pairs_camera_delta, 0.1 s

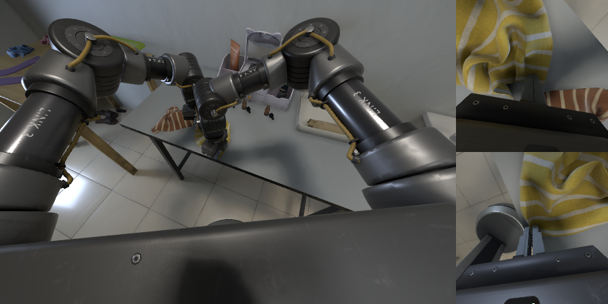R -47 12 636, 0 53 85, 47 -75 46, 5. L -129 -114 715, 0 53 85, -100 1 -1, 0. Base. Head -5 58. Camera 559, 0 -53 -85

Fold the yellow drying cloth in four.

R: position x=+0 y=+0 z=+1 rotation rx=-0.1 ry=+0.0 rz=+0.0 grip=+1 | L: position x=-1 y=+1 z=+2 rotation rx=+0.2 ry=+0.0 rz=+0.0 grip=+7 | base forward=+0 left=+0 turn_left=+0.0 | head pan=-0.1 tilt=+0.0
